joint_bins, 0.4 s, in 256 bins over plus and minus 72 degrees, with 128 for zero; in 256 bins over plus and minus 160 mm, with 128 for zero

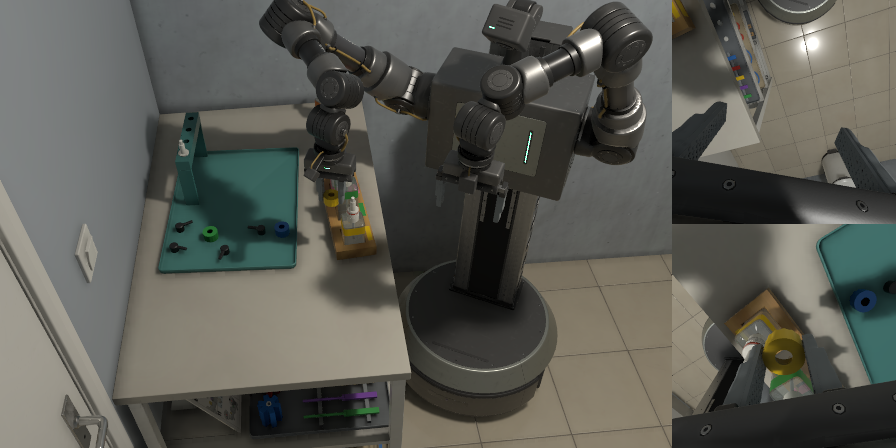R joints -32 140 48 125 -66 33 -25, 423 -309 173, 1 0 -100, 18 -98 1, 37. L joints 158 -5 -137 94 -27 64 -162, 458 23 291, 0 0 -100, 0 100 0, 110. Torso joints 635. Base. Camera 1498 244 1289, -63 -32 -71, -42 91 -4

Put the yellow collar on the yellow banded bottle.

130 131 139 136 130 133 106 76 128 128 128 127 128 128 128 255 128 128 128 128
